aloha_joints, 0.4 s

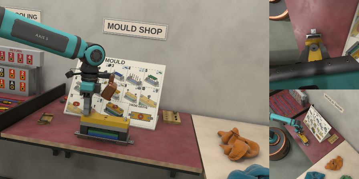R joints 28 -4 110 0 75 34, 543 -253 108, 0 0 -100, 88 47 0, 35. Base. Camera -195 -816 444, 87 43 -24, 47 -88 11
[0.482, -0.072, 1.913, -0.001, 1.300, 0.601, 0.32, 0.000, 0.000, 0.000]

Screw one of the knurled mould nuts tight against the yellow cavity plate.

[0.482, -0.072, 1.913, -0.003, 1.300, -0.497, 0.32, 0.000, 0.000, 0.000]
